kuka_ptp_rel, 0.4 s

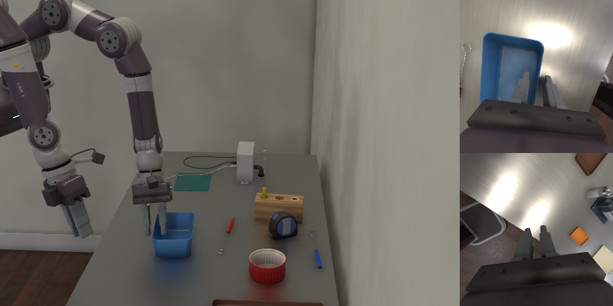R joints -17 35 35 93 -29 1 149, 472 -66 175, 27 8 -96, 94 -24 25, 18. L joints 11 54 44 76 107 16 4, 453 205 44, 23 -23 -95, -85 -52 -8, 30. Torso joints 902. Base. Camera 1365 -920 817, -49 79 -36, 85 52 0

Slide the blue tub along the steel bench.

R: PTP_REL {A1 0.00, A2 0.19, A3 -0.27, A4 0.09, A5 0.02, A6 0.01, A7 -0.02}
L: PTP_REL {A1 0.09, A2 0.22, A3 -0.42, A4 0.23, A5 -0.42, A6 -0.01, A7 0.33}
L: GRIP(0.0)
